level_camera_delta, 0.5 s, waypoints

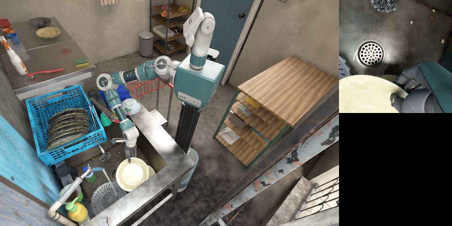R -152 1066 504, 19 71 -68, -32 70 64, 0, tips 16 56 119, 21 71 124, 4 70 124, -13 66 121, -28 70 110. Base. Camera 1251, 7 75 66, 100 -9 0

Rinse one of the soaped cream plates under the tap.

R465438461496558475500t502514492i500489497m500494498r500499500l500500500 B500500500
